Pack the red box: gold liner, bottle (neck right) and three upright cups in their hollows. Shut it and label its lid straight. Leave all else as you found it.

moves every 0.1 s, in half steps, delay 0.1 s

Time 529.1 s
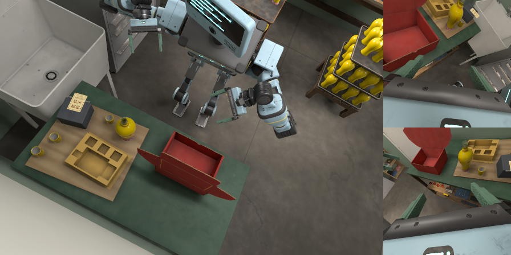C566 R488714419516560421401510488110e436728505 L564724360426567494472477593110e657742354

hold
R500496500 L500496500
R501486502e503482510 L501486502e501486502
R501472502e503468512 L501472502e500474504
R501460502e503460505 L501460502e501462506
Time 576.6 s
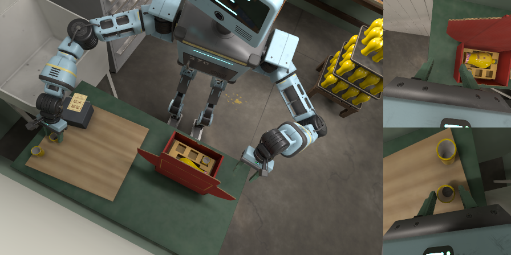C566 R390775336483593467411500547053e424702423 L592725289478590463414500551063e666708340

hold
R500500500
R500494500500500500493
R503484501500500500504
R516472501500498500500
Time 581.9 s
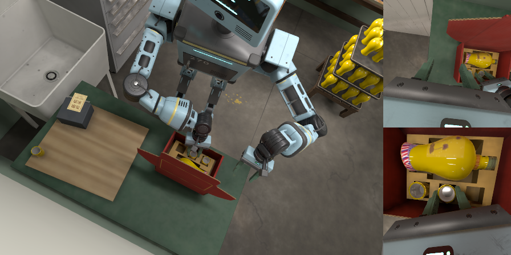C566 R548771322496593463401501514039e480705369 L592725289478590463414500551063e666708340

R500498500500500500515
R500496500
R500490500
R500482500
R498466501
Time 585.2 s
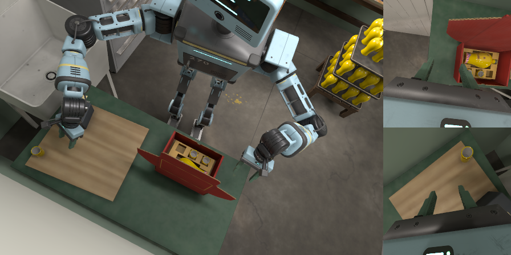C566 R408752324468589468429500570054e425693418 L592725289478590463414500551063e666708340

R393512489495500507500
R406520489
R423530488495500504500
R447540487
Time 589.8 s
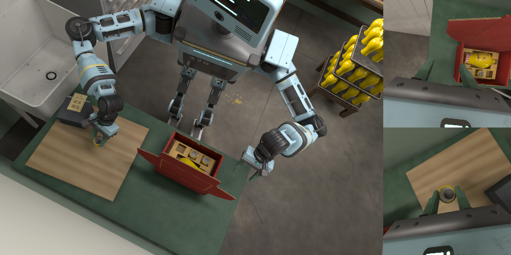C566 R445749325468585458420500560039e426693415 L592724289478590463414500551063e666708340

R611480505502486499500e521486457
R611480505500486500500e526488452
R611484505500486500500e530492448
R611480505500484500500e534492446
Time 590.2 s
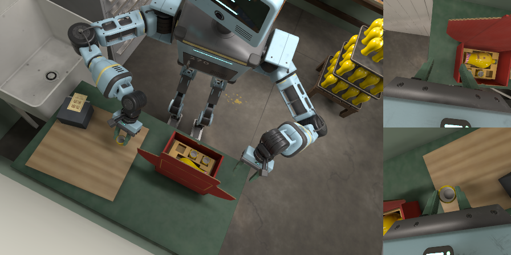C566 R469745326473585455414500551039e431691406 L592725289478590463414500551063e666708340

R611480505502484499500e539492443
R611480505500484500500e547490440
R611482505500486500500e551490440
R609488505500488500500e557494439
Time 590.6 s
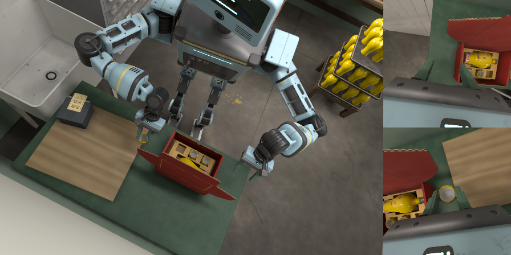C566 R493740327478585453409500541039e440688393 L592725289479590463414500551063e666708340

R608498504499490498500e566498439
R606514503502492499500
R602526500
R593540500499498498500
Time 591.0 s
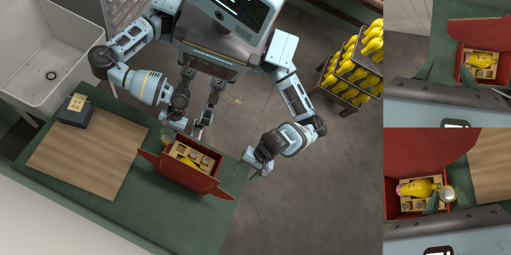C566 R516740328482586451406500534039e454688380 L592725289479590463414500551063e666708340

R573550500
R549556501
R527556500
R512550501e515522495
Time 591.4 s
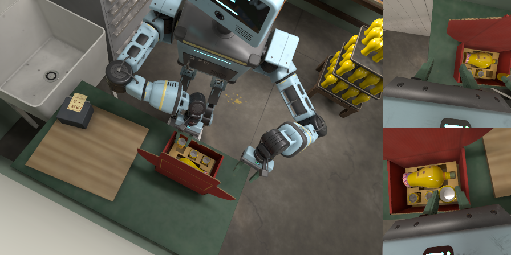C566 R532750328483585451406500533039e467695372 L592725289479590463414500551063e666708340

R503536501
R500522500
hold
hold
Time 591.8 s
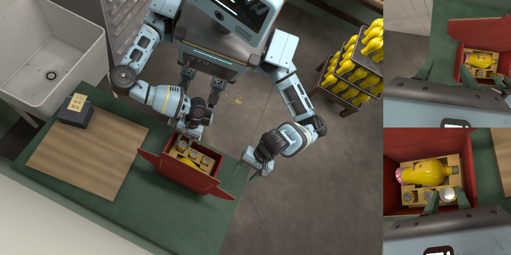C566 R534758328483585451406500533039e469699372 L592725289478590463414500551063e666708340

R500500500
hold
R500502500
R500504500
R498510501
R498518501
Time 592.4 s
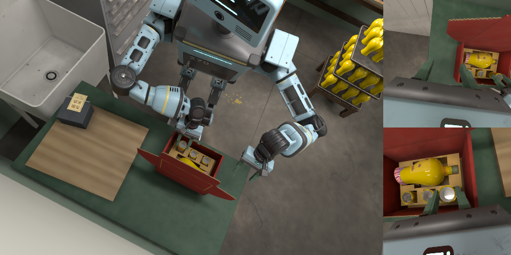C566 R534759328483586451406500533039e469700372 L592725289478590463414500551063e666708340

R497526499
R499532498
R500532500
R500526500
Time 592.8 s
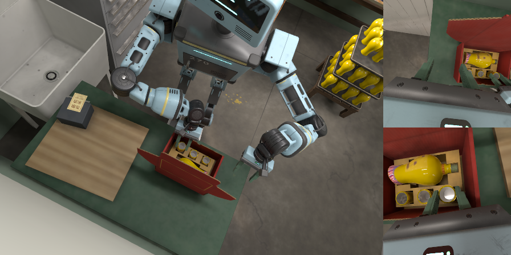C566 R533764328483586451406500533039e469703372 L592725289478590463414500551063e666708340

R500520500
R500512500
R500506500
hold
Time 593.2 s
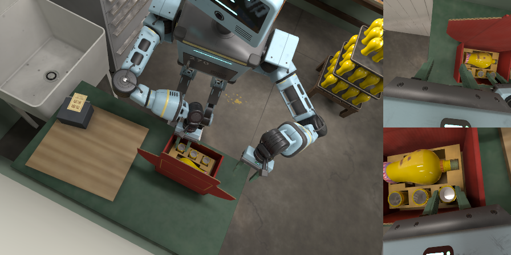C566 R533769328483585451406500533039e470706373 L592725289478590463414500551063e666708340

hold
R501500502501500502524
R500498500
R500490500
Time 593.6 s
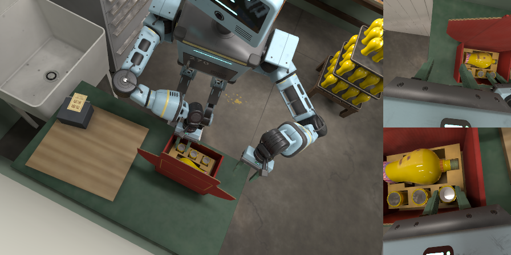C566 R533769328483586451406500533041e470706372 L592725289478590463414500551063e666708340

R500480500
R500462500
R500442500e494462496
R500420500e494450496
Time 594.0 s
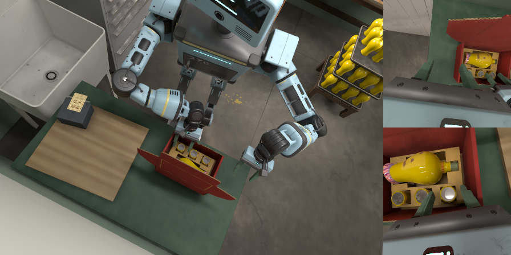C566 R533765328483586451406500533063e469703372 L592725289478590463414500551063e666708340

R500406500e495446498
R500404500e497446499
R501414502e497452499
R500438500e500466500
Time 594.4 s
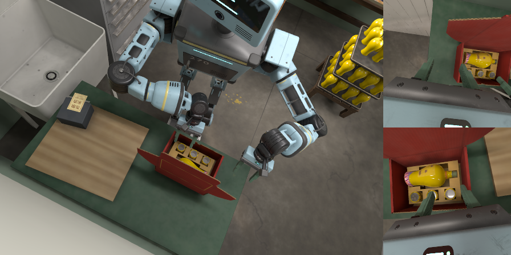C566 R533746328483585451406500533063e468692372 L592725289478590463414500551063e666707340

R500462500
R502480499
hold
hold
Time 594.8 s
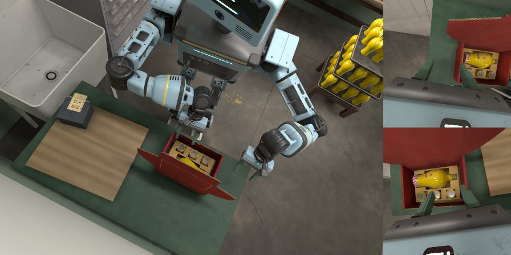C566 R534736328483586451406500533063e468687372 L592725289478590463414500551063e666707340

hold
B500501499
B500506495
B499512489
B498518482
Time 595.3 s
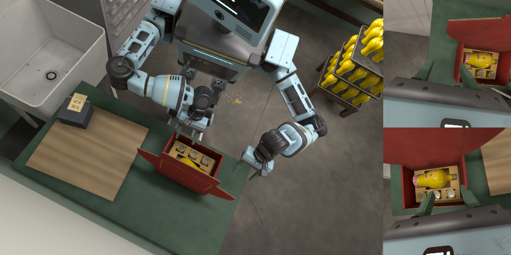C566 R533736328482586451406500534063e469687372 L592724289478590463414500551063e666708339

B498524477
B498528473
B498532470
B498534467
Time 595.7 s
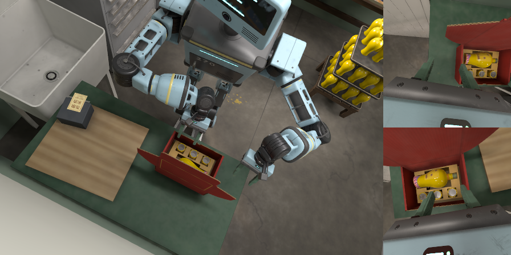C566 R536736328479585452408500540063e474687376 L592724286476590465418500557063e669707331

B498536466
B498536466
B498534467
B498532469
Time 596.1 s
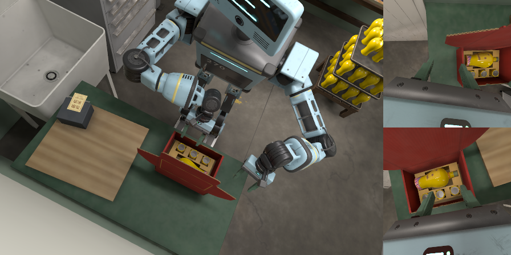C566 R539736328475585455413500549063e482687382 L591725280473590467424500565063e672707317

B498529472
B498525476
B499519481
B499514487
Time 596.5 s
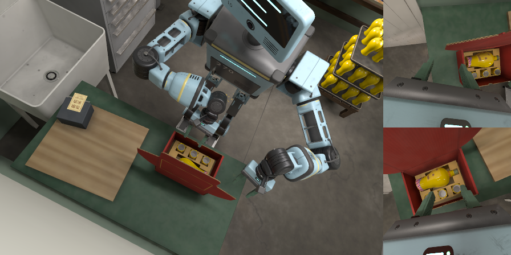C566 R542736328471586457417499556063e490687386 L589725275470590470429500571063e673707306

B499508492
hold
R498500501
hold
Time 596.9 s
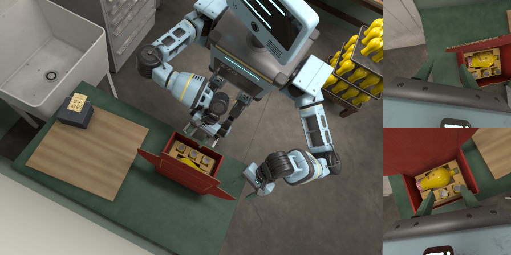C566 R543736328469586458419499558063e492687388 L589725274469590471431500573063e673707302

hold
hold
hold
hold
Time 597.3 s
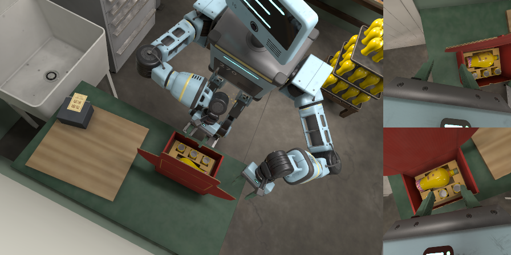C566 R543736328470586458419500558063e492687388 L588725274469590471431500573063e673708302

R490492498500494500500 L502500495498506501522
R480480494499486498500 L504500489496514500500
R464464489499474498500 L509500482496528500500
R447450486499462498500 L511500477494540501500
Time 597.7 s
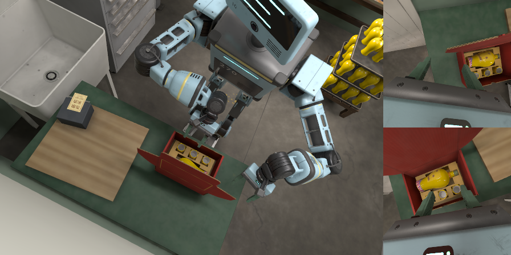C566 R541734327472586456416500554063e490686390 L589725273468590471435501576084e674707303

R434438483498452496500 L514500469490550503500
R427430482500446496500 L516500464488556503500
R424428481500444496500 L510502462487558506500
R423430479500446496500 L504502463488558508500
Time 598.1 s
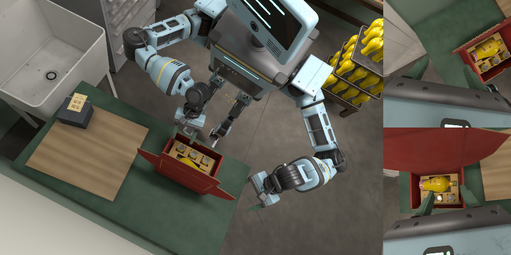C566 R527722324490586450403502524063e478682404 L592725267457588478465506593085e680707304

R420440476500448496500 L495502462488558508500
R416454474500448496500 L488500461487558511500
R413480471503450492500 L482502462488556512500
R415500470507454486500 L478502464489554514500
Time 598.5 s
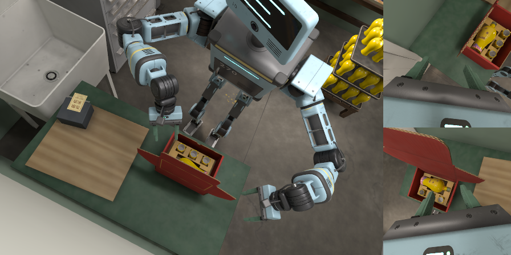C566 R510709319513586451401507485063e473682414 L591725258445583492506514599085e679708304

R426516471509460482500 L476502467490552516500
R440524476511466481500 L474500468491548518500
R456524483510474484500 L467500469491546522500
R470516488506482488500 L461500470490544525500
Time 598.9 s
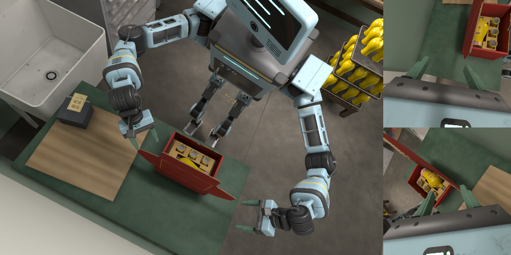C566 R494711313538585464412521457063e476686407 L586725251436576509540523589085e668709301

R481510493504492494500 L454504482492538524500
L449504496493528519500
L449506509496518511500
R500500500498500501500 L453506518498508505500
